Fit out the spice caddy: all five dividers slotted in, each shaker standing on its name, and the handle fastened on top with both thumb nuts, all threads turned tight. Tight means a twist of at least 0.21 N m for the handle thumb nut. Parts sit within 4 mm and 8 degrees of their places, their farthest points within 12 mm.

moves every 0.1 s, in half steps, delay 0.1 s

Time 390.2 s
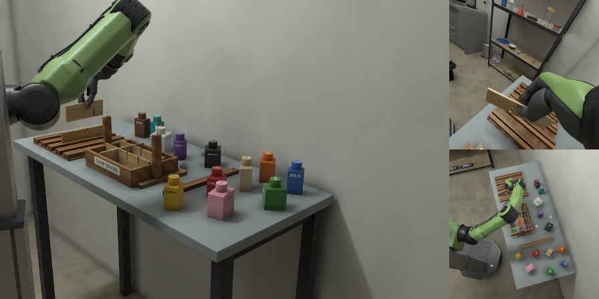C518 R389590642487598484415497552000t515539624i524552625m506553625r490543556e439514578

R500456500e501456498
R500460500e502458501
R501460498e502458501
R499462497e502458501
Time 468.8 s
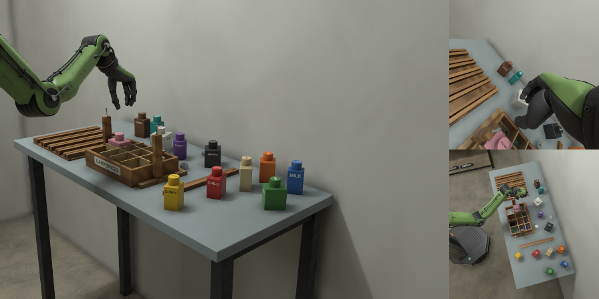C518 R420590640511599495549499587040t515519625i524574625m506574625r490540566e382568556

R500498500 B517500474
R503500499 B529499455
B538498441
R507506504 B543497434
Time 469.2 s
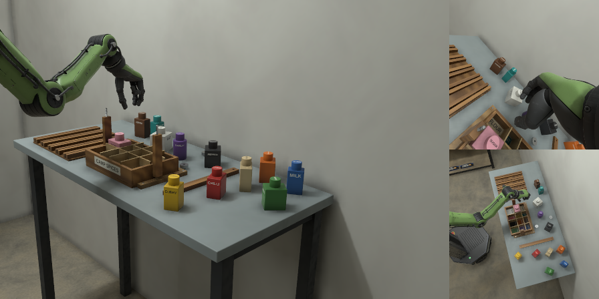C518 R430589637511599495554498584040t515519625i524574625m506574625r490540566e387568557

B543497435
R499500497500500500500 B538498443
B529499457
R497498498 B517499474
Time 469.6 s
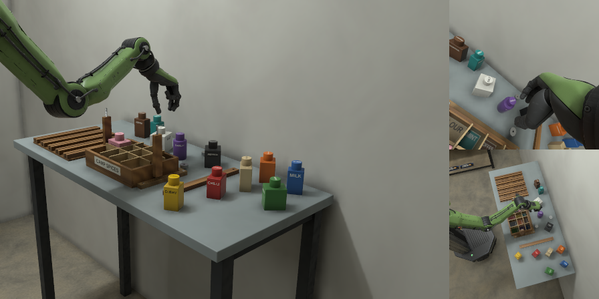C518 R459590628509599492569499573040t515519625i524574625m506574625r490540566e401568556

R496496500
hold
hold
hold
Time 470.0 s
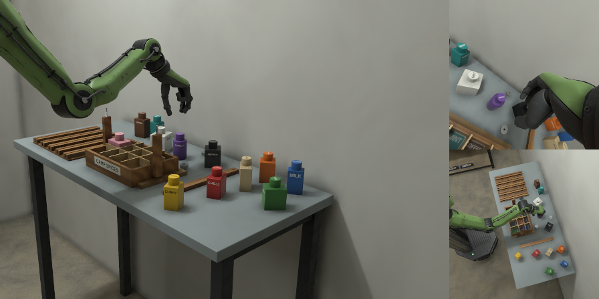C518 R465590625509599492572499569040t515519625i524574625m506574625r490540566e404568556

hold
hold
hold
hold
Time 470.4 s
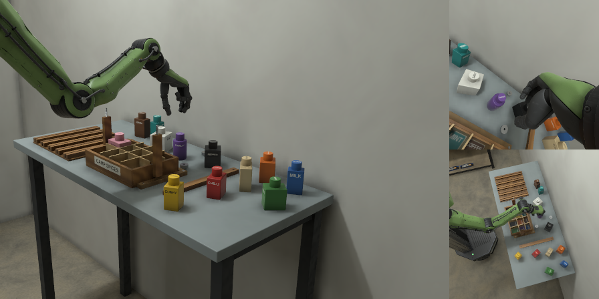C518 R465590625509599492572499570040t515519625i524574625m506574625r490540566e404568556

R500500507498496499500
R503504518498490496500
R503508530496484495500
R504512537494478494500
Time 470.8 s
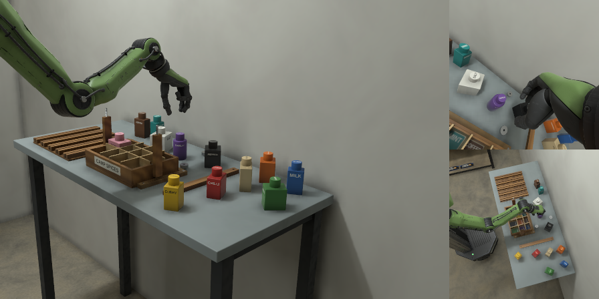C518 R466590627510599491570499572040t515519625i524574625m506574625r490540566e404568557

R505516547492472490500
R505524551492470490500
R503540546493474492500
R502552536495480493500
